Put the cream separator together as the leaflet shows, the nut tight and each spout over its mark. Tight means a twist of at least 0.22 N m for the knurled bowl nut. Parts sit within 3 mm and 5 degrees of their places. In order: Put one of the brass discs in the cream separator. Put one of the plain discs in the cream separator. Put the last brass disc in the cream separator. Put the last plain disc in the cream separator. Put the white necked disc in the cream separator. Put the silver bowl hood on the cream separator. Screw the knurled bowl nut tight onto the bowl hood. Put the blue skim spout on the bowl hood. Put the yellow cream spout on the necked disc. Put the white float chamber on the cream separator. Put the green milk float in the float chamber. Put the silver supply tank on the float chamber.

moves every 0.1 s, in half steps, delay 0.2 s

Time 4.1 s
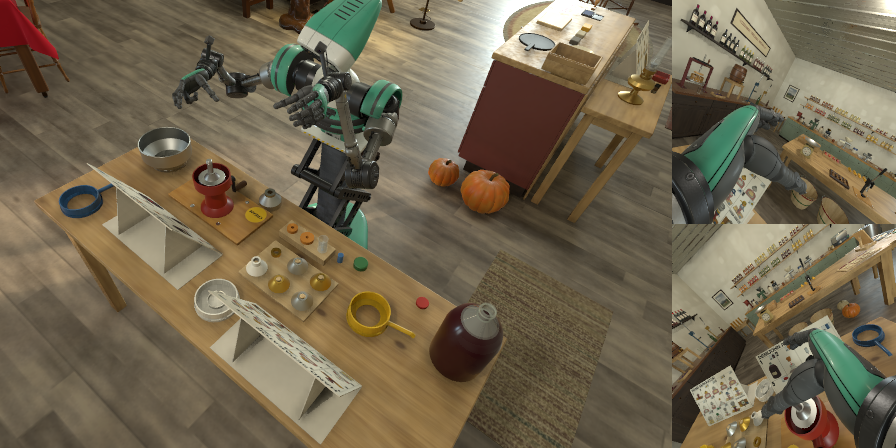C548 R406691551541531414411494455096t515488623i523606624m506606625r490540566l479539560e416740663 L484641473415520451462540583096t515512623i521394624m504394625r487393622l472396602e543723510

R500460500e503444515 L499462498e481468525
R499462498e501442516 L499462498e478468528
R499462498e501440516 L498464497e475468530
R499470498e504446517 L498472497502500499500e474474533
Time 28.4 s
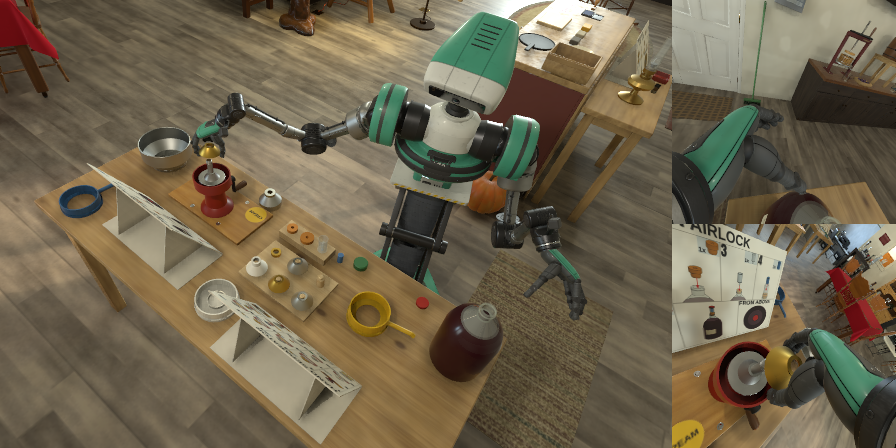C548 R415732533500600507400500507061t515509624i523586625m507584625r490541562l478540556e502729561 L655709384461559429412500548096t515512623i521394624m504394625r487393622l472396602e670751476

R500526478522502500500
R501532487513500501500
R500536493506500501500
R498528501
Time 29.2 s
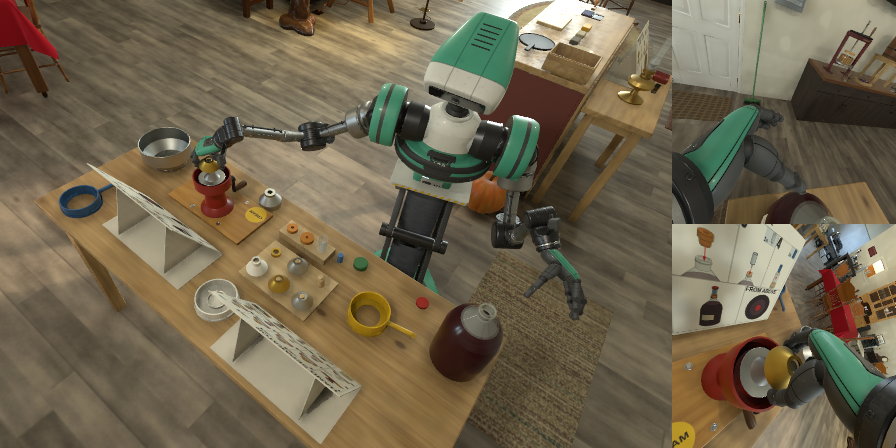C548 R415742528501596526400499508061t515509624i523586625m507584625r490541562l478540556e501727562 L655709384461559429412500548096t515512623i521394624m504394625r487393622l472396602e670751476

R498504504498500497500
R501506502491500494500
R502506499487500492500
Rt501503500i500497500
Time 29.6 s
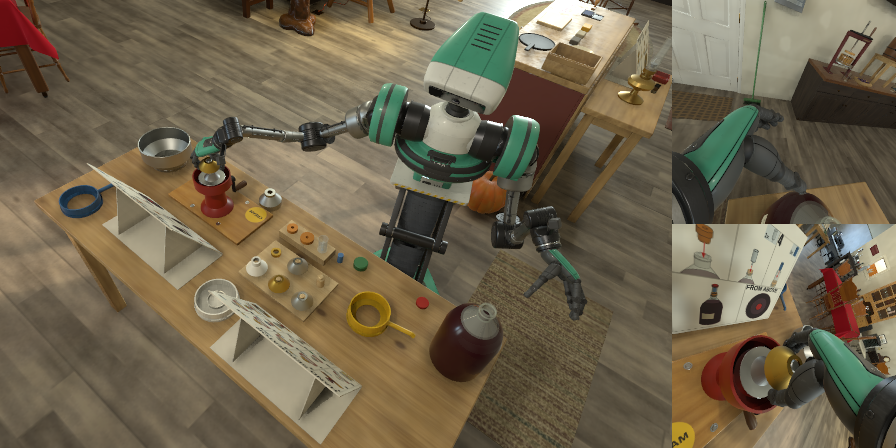C548 R414743529503597525400501508061t514509624i524586625m507584625r490541562l478540556e501728562 L655709384461559429412500548096t515512623i521394624m504394625r487393622l472396602e670751476

hold
hold
R500500500497500500500
R500504500496500498500
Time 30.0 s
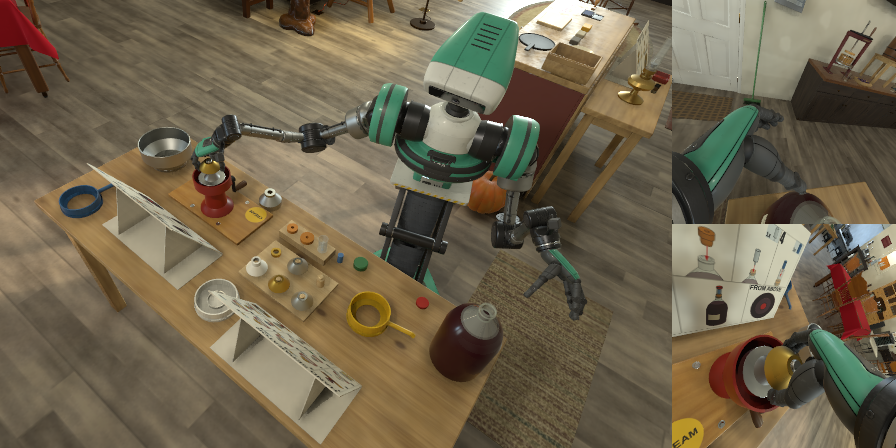C548 R415744529505598520400504508061t515509624i524585625m507584625r490541562l478540556e501728561 L655709384461559429412500548096t515512623i521394624m504394625r487393622l472396602e670751476

R500506500495500496500
R502506499493500497500
R502504499493500497500
R502506499495500496500
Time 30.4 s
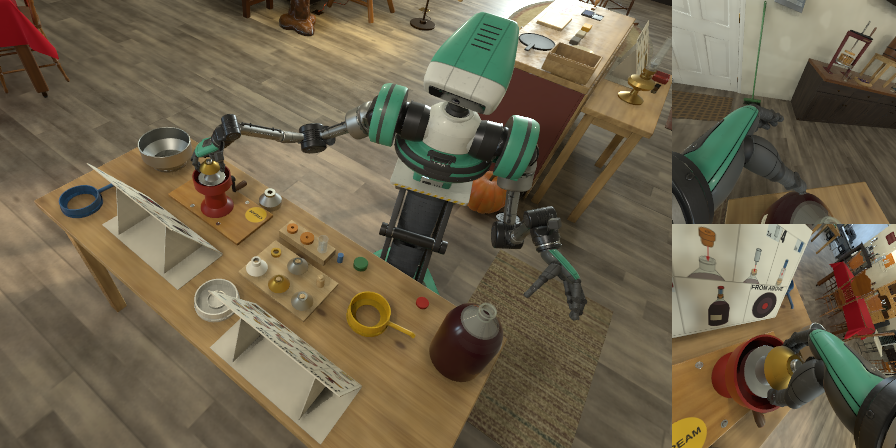C548 R415745528507598517400506508061t515509624i524585625m507584625r490541562l478540556e502729561 L655709384461559429412500548096t515512623i521394624m504394625r487393622l472396602e670751476

R500506500495500496500
R500506500493500497500
R500506500493500500500
R500506500491500504500t502503500
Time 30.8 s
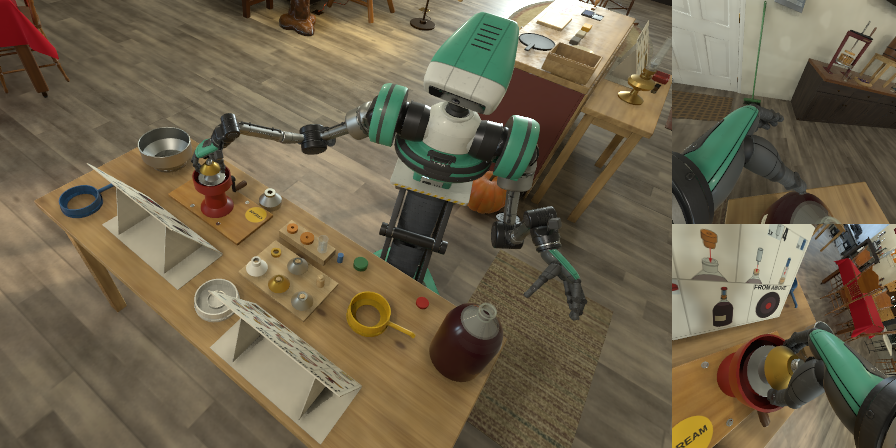C548 R415746528509599513401508508061t515509624i524585625m507584625r490541562l478540556e502729560 L655709384461559429412500548096t515512623i521394624m504394625r487393622l472396602e670751476

R500508500490500507500
R500510500490500510500
R498510501490500510500
R500510503490500510500t500503500i499498500
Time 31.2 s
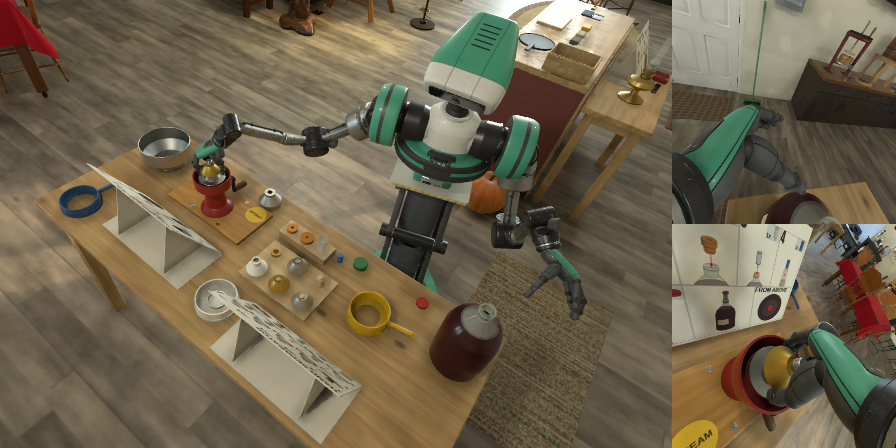C548 R415748528506600507400506507061t516509624i524585625m507584625r490541562l478540556e504732560 L655709384461559429412500548096t515512623i521394624m504394625r487393622l472396602e670751476

Rt500501500i500499500
Rt500499500i500501500m500501500
Rt500498500i500501500m500502500
Rt500498500i500502500m500503500
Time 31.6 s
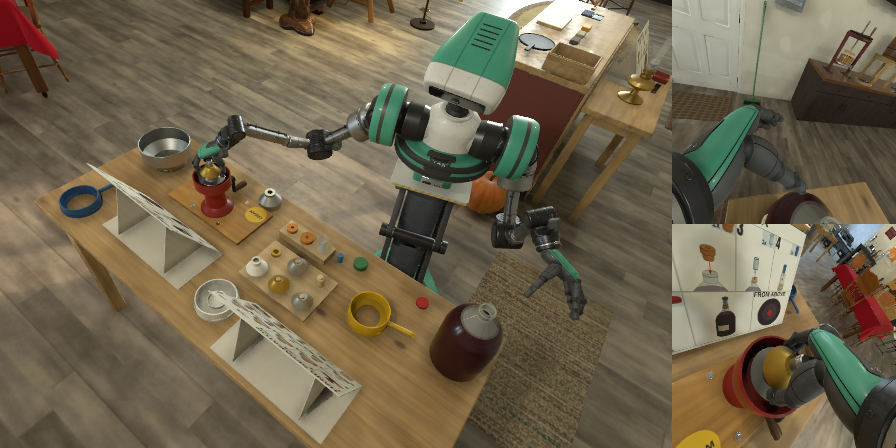C548 R414749528501600501400501507061t516508624i524586625m507584625r490541562l478540556e508735561 L655709384461559429412500548096t515512623i521394624m504394625r487393622l472396602e670751476

Rt500497500i500503500m500503500
Rt500495500i500506500m500506500r500500501
Rt499490500i500510500m500511500r500500502l500500502
Rt499489500i500511500m500512500
Ri500507500r500500502
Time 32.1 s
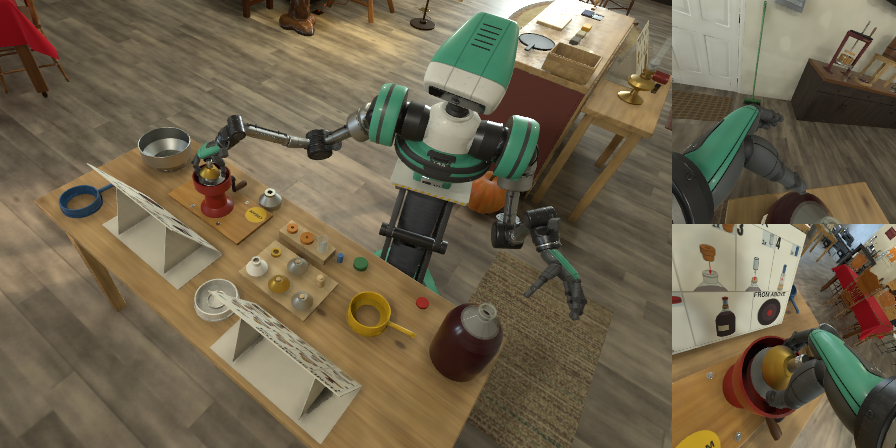C548 R414749528501600501400501507069t516505624i524590625m507588625r490541562l478540556e508735561 L655709384461559429412500548096t515512623i521394624m504394625r487393622l472396602e670751476

Ri500502500l500500501
Rr500499502
hold
Rl501499501
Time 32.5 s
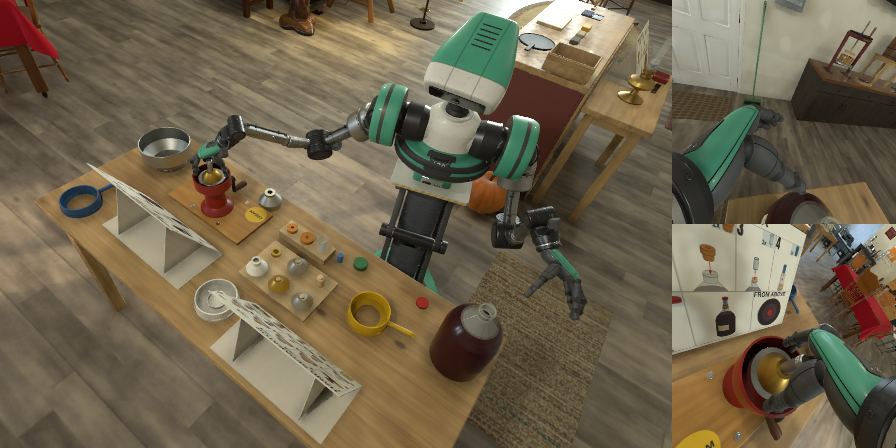C548 R414749528501600501400501507091t515494624i524600625m507600625r491540566l479539559e508735561 L655709384461559429412500548096t515512623i521394624m504394625r487393622l472396602e670751476

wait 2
R500476500
R500448500
R500426500
R502422496t500503500i500497500m500497500e471468501
R506434477t500503501i500498500m500499500
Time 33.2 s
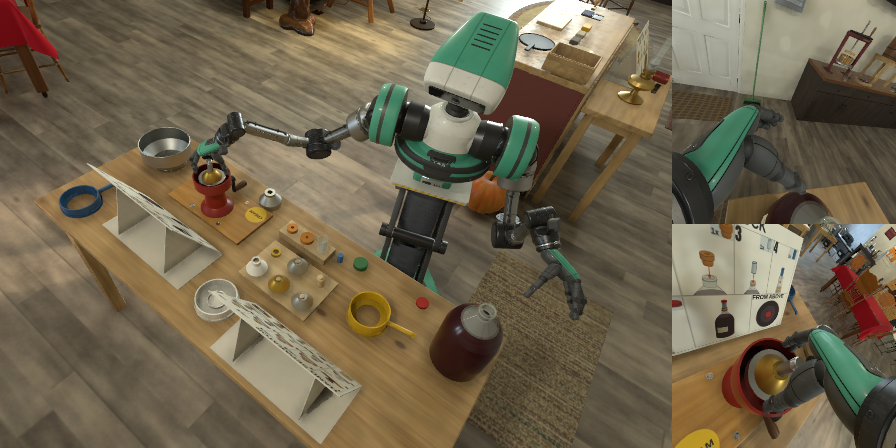C548 R414745528501600501400501507091t515494624i524600625m507600625r491540566l479539559e506734560 L655709384461559429412500548096t515512623i521394624m504394625r487393622l472396602e670751476

R512458450504498499500t500504501i500498500m500498500r499500498l500500499
R522492423507496500500t500501500r499500500l500500501
R533518408507494500500t500503500i500498500m500498500r500500499l500500499
R551536408504494499500r500501498l500500498
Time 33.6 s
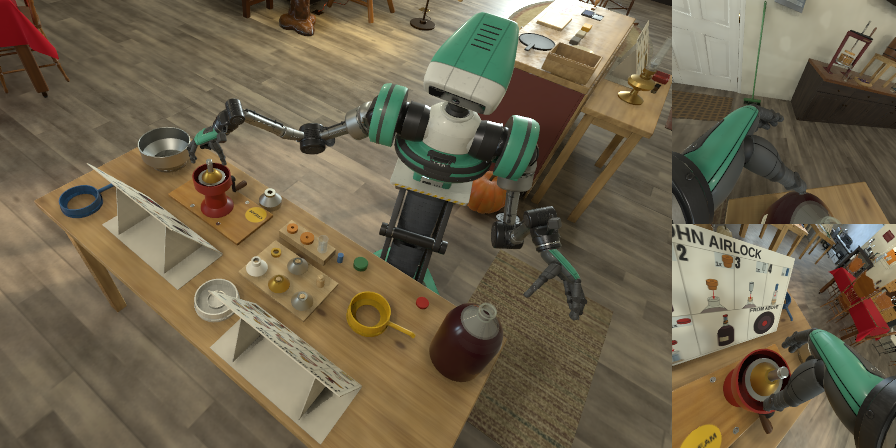C548 R415732523501600502400500506087t515496625i524598625m507598625r490540566l479539559e501728559 L655709384461559429412500548096t515512623i521394624m504394625r487393622l472396602e670751476

R566542417503494500500t500499500i500499500m499500500r500500501l500500501
R576544427500492500500t500501500i500498500m500498500r500500501l501500500
R581544434499492498500t500499499i500499500m500499500r500500502l500500502e528532498
R585546440497492500500t500502500i500499500m500498500r500500499l500500499e530530501
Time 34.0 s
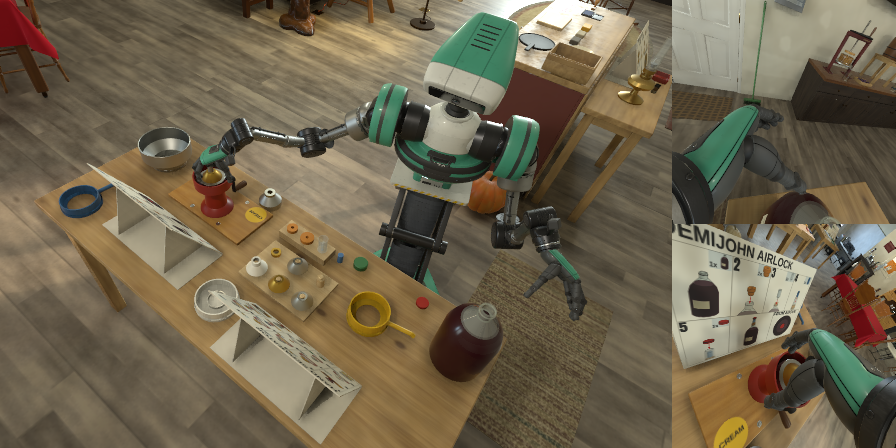C548 R425738505500600507400500503083t515499625i524596625m506597625r490540564l479539558e501730555 L655709384461559429412500548096t515512623i521394624m504394625r487393622l472396602e670751476

R588546441497492500500t500499500i500501500m500499500r500500501l500500501
R589546445497492500500m500501500
R589544445496492498500m500501500r500500501
R590546447496492498500
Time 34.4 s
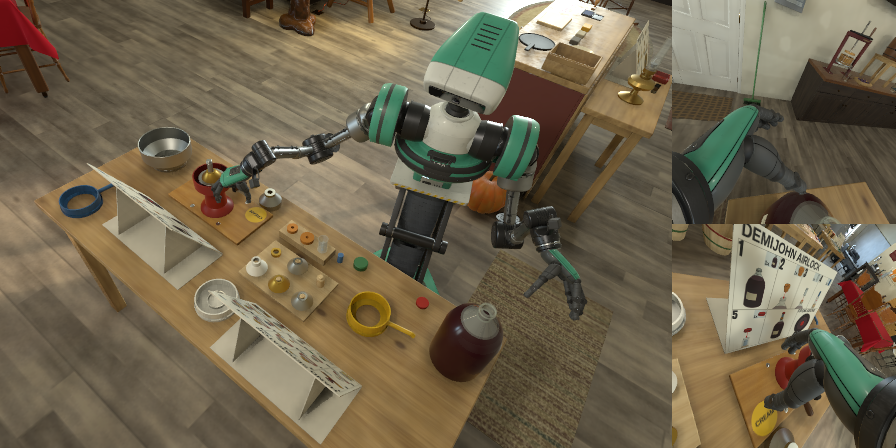C548 R442747492499600506400499497081t515499625i524595625m506595625r490540565l479539559e508737555 L655709384461559429412500548096t515512623i521394624m504394625r487393622l472396602e670751476

R590546447496490498500
R591546449499490498500e527520496
R591544449499492498500e524518493
R590546447497492500500e526520489
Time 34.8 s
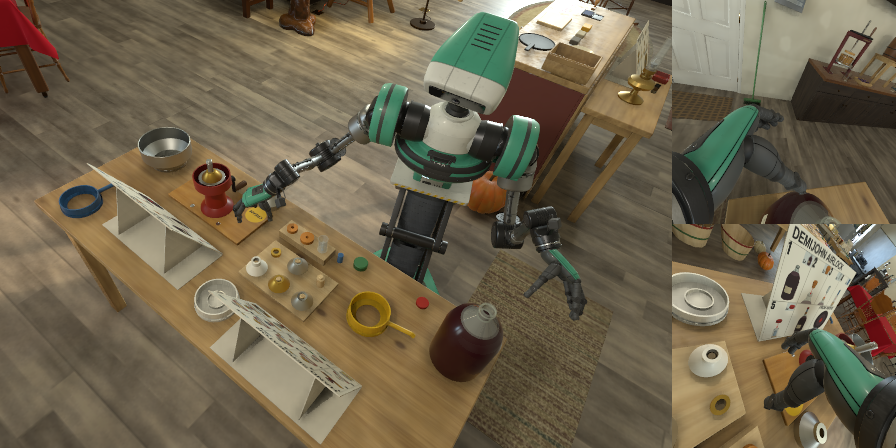C548 R460756481499600503400500491083t515498625i524595625m506596625r490540566l479539560e515743554 L655709384461559429412500548096t515512623i521394624m504394625r487393622l472396602e670751476

R590546447496492498500e529522485
R588544448496492498500
R583540452497492500500
R567534460497494500500
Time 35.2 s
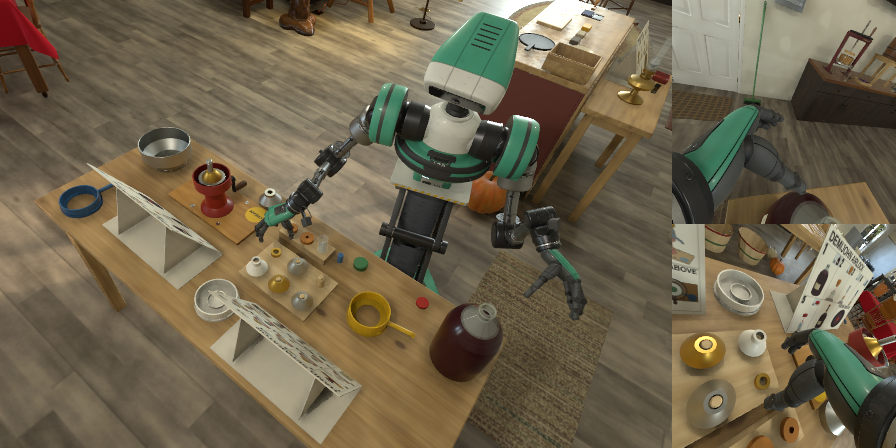C548 R479766470499600502401500485083t515498625i524595625m506596625r490540566l479539560e520747552 L655709384461559429412500548096t515512623i521394624m504394625r487393622l472396602e670751476

R551526472497494500500
R526514484
R509504496
hold
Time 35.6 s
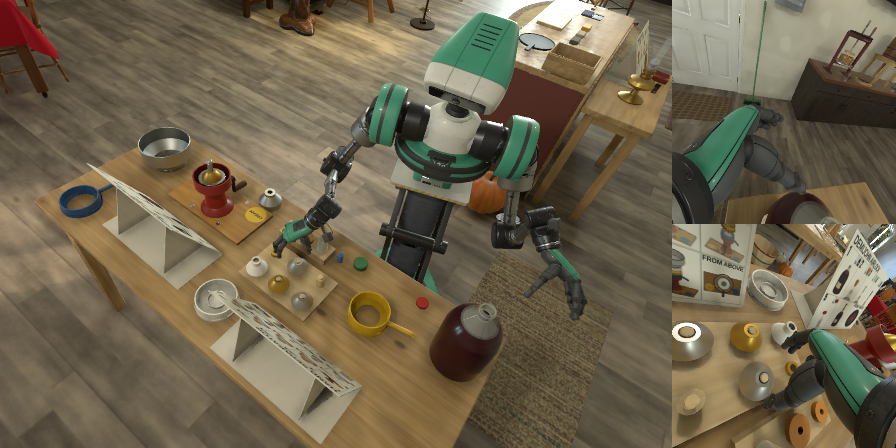C548 R493773461499600500402499481083t515498625i524595625m506596625r490540566l479539560e525750548 L655709384461559429412500548096t515512623i521394624m504394625r487393622l472396602e670751476

hold
R500500500
hold
hold
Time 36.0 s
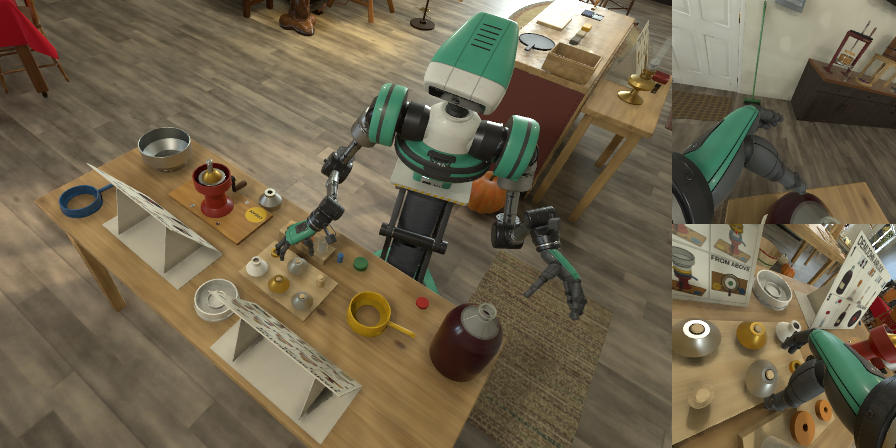C548 R494773461500600500402500480083t515498625i524595625m506596625r490540566l479539560e526751548 L655709384461559429412500548096t515512623i521394624m504394625r487393622l472396602e670751476

R503520498
R508542497501500502500
R508554497
R508550497501500502500
R504546499
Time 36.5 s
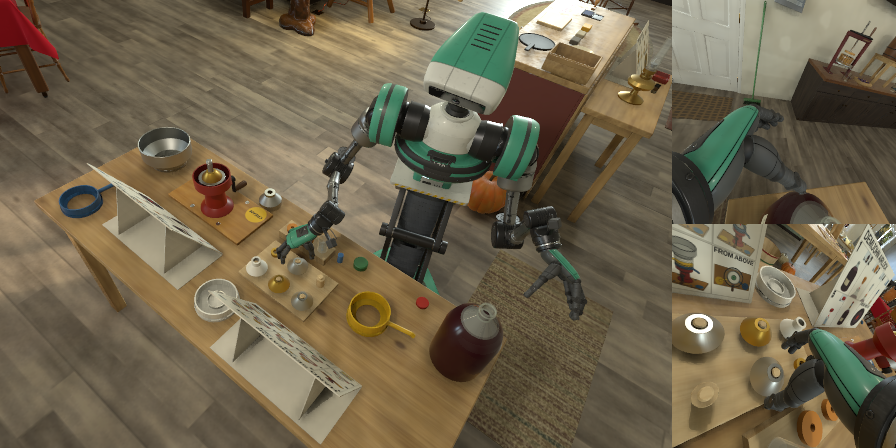C548 R495779460499600500402499480083t515498625i524595625m506596625r490540566l479539560e527751548 L655709384461559429412500548096t515512623i521394624m504394625r487393622l472396602e670751476

R503540500e503500508
R500524500
hold
hold
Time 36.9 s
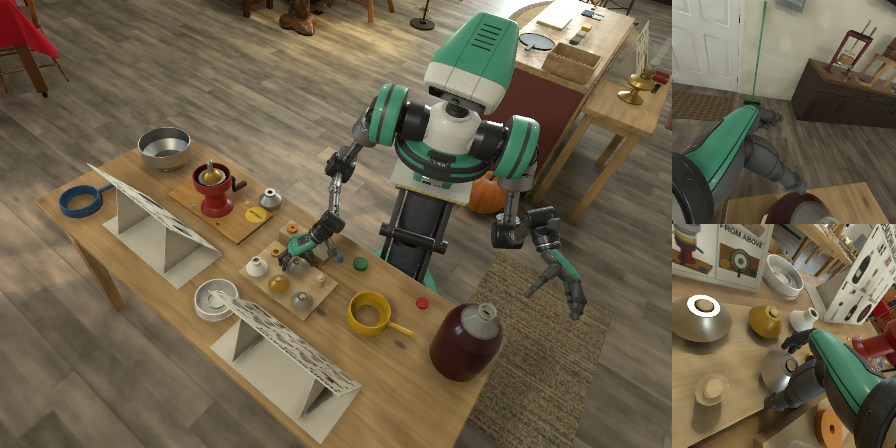C548 R496788460499600501402499480083t515498625i524595625m506596625r490540566l479539560e529752550 L655709384461559429412500548096t515512623i521394624m504394625r487393622l472396602e670751476

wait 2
R501498502t500501500i500497500m500497500
Rt500506500i500492500m500492500
Rt500510500i500488500m500488500
R500500500t500509499i500488500m500488500
Rt500505500i500499500m500495500
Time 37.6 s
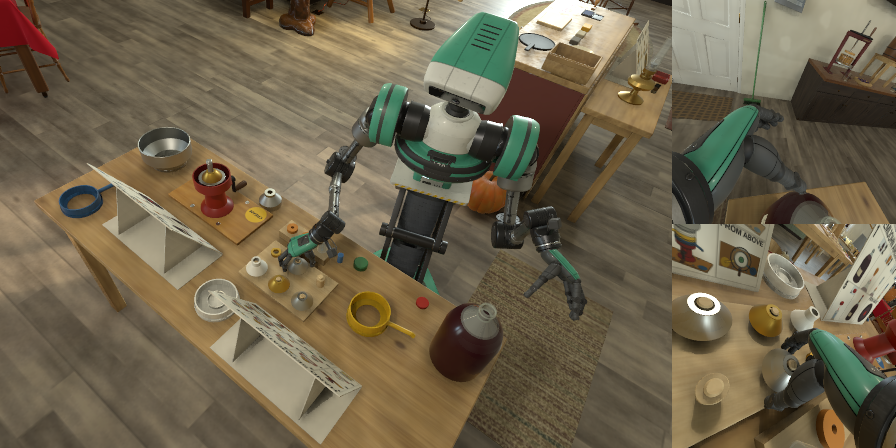C548 R496788460499600500402499480077t515500625i524592625m506592625r490540566l479539560e529752550 L655709384461559429412500548096t515512623i521394624m504394625r487393622l472396602e670751476

Rt500499500i500499500m500501500r500500499l500500499
Rt500500501m500501500r500500498l500500498
Rt500502500i500496500m500499500r500500497l500500497
Rr500500497
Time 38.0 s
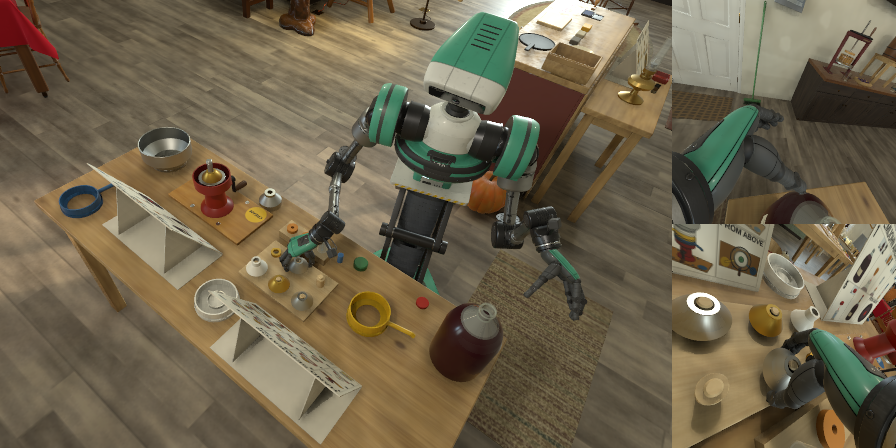C548 R496788460499600501402499480065t515505625i524586625m506584625r490540566l479539559e529752550 L655709384461559429412500548096t515512623i521394624m504394625r487393622l472396602e670751476

Rl501501498
Rt500503500r500501498
R500498500m500499500
R500492500
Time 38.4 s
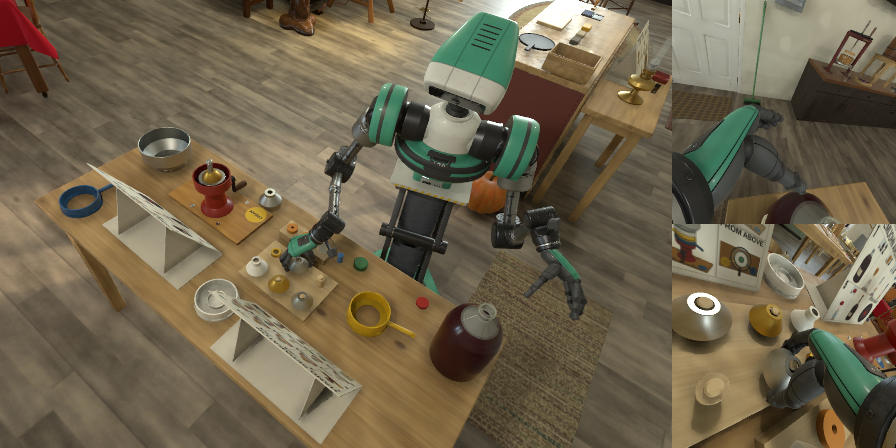C548 R496788460499600500402499480063t515506625i524584625m506583625r490540563l479539557e529752550 L655709384461559429412500548096t515512623i521394624m504394625r487393622l472396602e670751476

R500484500i500497500
R500470500
R500458500
R500448500t501504500m500499500
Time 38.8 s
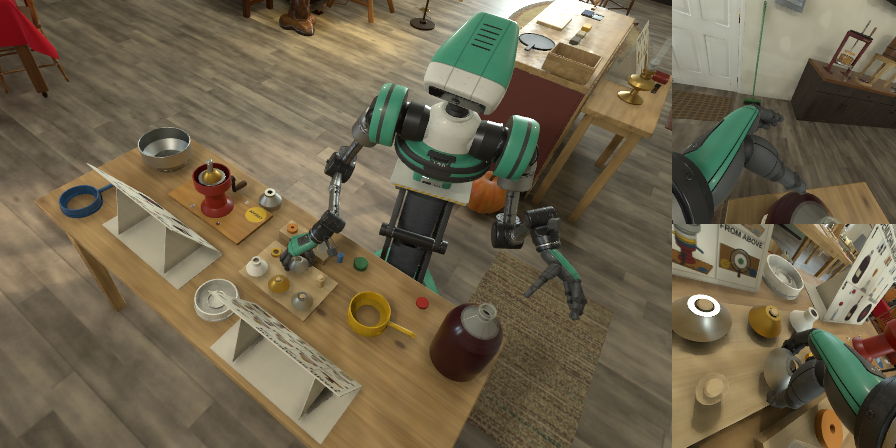C548 R496787460499600500402499480062t515506625i524584625m506582625r490541562l479540556e528752550 L655709384461559429412500548096t515512623i521394624m504394625r487393622l472396602e670751476

R497442502
R483438514500502500500
R466436529500504500500
R448436544500504500500e472484519
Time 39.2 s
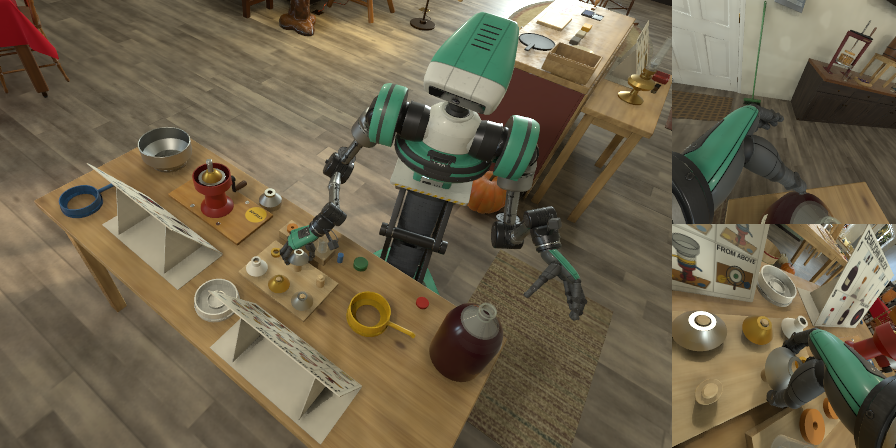C548 R496777460498600500402499480061t515507625i524583625m506581625r490541562l479540556e527751548 L655709384461559429412500548096t515512623i521394624m504394625r487393622l472396602e670751476

R437436554500506500500e470480526
R429436559500506500500
R429434559500506500500
R429436559502506499500
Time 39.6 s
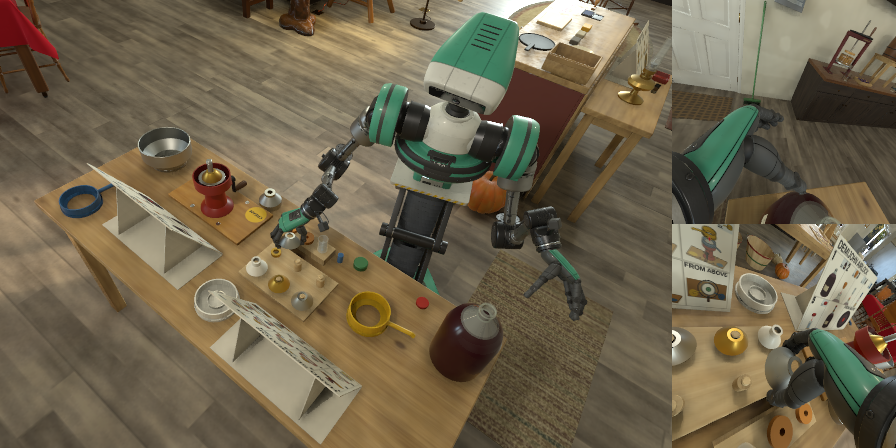C548 R486764468498600500401498483060t515507625i524584625m506581625r490541562l479540556e522748551 L655709384461559429412500548096t515512623i521394624m504394625r487393622l472396602e670751476

R429436559501506502500
R429436559501506502500
R429434559500506500500
R429434559500508500500
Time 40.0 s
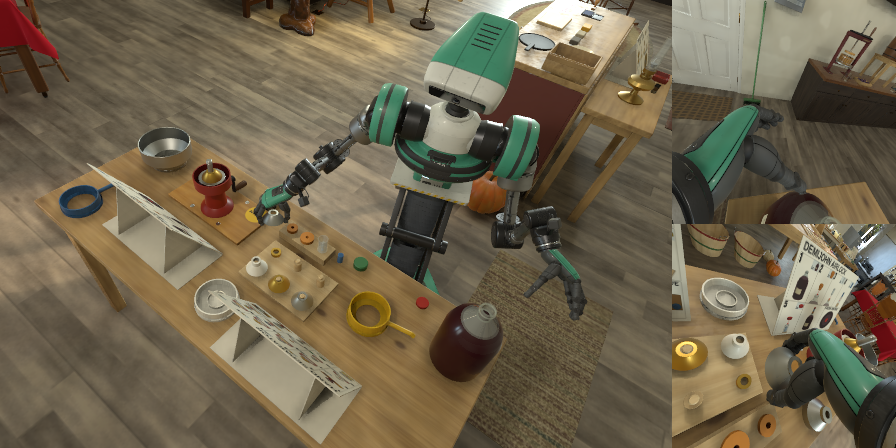C548 R472751480499600500401499487060t515507625i524584625m506581625r490541562l479540556e518745555 L655709384461559429412500548096t515512623i521394624m504394625r487393622l472396602e670751476

R429436559500508500500e467474506
R429438559501506502500
R428440560502506499500
R425444564500506500500
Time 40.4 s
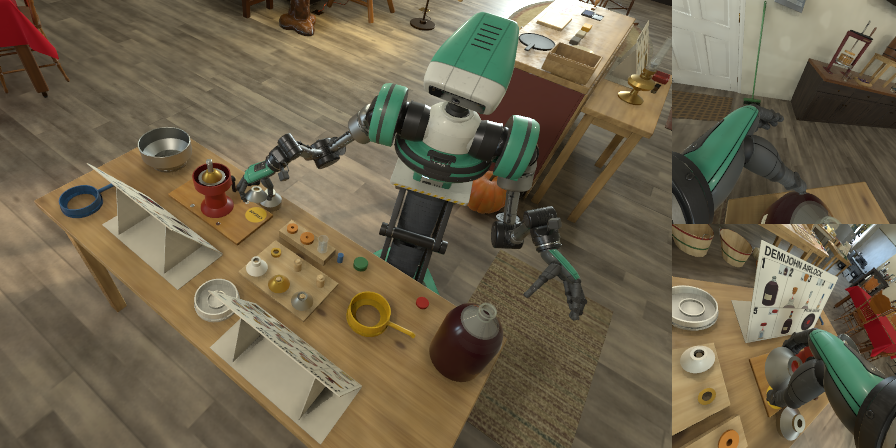C548 R458738493499600500400499492060t515507625i524584625m506581625r490541562l479540556e512741556 L655709384461559429412500548096t515512623i521394624m504394625r487393622l472396602e670751476

R425450567500508500500
R423462571501508502500
R421470572501508502500
R422486577501508502500
